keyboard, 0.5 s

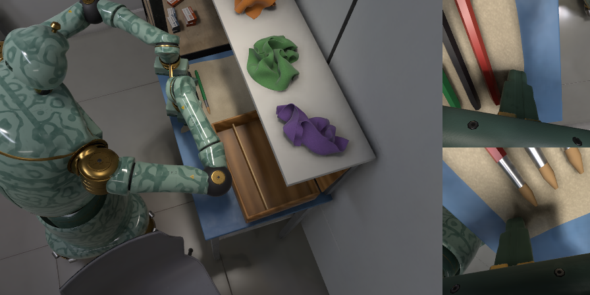R -121 1131 583, 0 100 0, 99 0 -12, 0. L -169 1131 746, 0 100 0, -99 0 12, 0. Base. Camera 1144, 0 92 40, 100 0 0

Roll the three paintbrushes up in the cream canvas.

R> d2 r16 w2 L> d4 r17 i1 l2
